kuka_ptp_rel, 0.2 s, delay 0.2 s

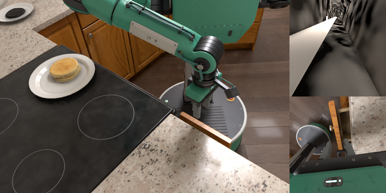R joints 124 25 -120 103 118 -72 15, 551 -89 179, -1 0 -100, 76 -65 -1, 40. L joints 129 34 -114 76 121 -97 37, 647 250 354, 0 0 -100, 0 -100 0, 110. Torso joints 502. Camera 1059 -183 788, -68 -10 -73, -4 99 -10

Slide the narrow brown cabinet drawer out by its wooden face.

R: PTP_REL {A1 -1.62, A2 -0.65, A3 -2.04, A4 0.62, A5 -1.86, A6 3.01, A7 0.81}
L: PTP_REL {A1 0.11, A2 0.01, A3 0.04, A4 -0.04, A5 0.05, A6 -0.12, A7 -0.02}
SET_torso({t1 -1.2})
